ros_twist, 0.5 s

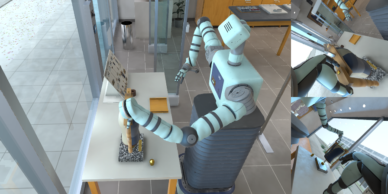R 232 -299 232, 41 49 -77, 49 59 64, 81, tips 13 -10 103, 20 88 104, 5 84 106. L 578 221 380, 17 0 -99, -1 100 0, 44, tips 12 -1 104, 13 -78 105, 5 -36 62. Base. Camera 511 955 1142, -2 -77 -64, -100 4 -1

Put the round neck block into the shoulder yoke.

right_twist: {linear: {x: 0.011, y: -0.017, z: -0.002}, angular: {x: 0.01, y: -0.01, z: 0.00}}
right_gripper: {position: 0.081}
right_thumb: {thumb_x: 0.000, thumb_y: 0.007, thumb_z: 0.000}
right_index: {index_x: 0.000, index_y: -0.005, index_z: 0.001}
right_middle: {middle_x: 0.000, middle_y: -0.001, middle_z: -0.001}
left_twist: {linear: {x: -0.003, y: 0.000, z: 0.011}, angular: {x: 0.00, y: 0.00, z: 0.00}}
left_gripper: {position: 0.044}
left_thumb: {thumb_x: 0.000, thumb_y: 0.000, thumb_z: 0.000}
left_index: {index_x: 0.000, index_y: 0.000, index_z: 0.000}
left_middle: {middle_x: 0.000, middle_y: 0.000, middle_z: 0.000}
cmd_vel: {linear: {x: 0.000, y: 0.000}, angular: {z: 0.000}}
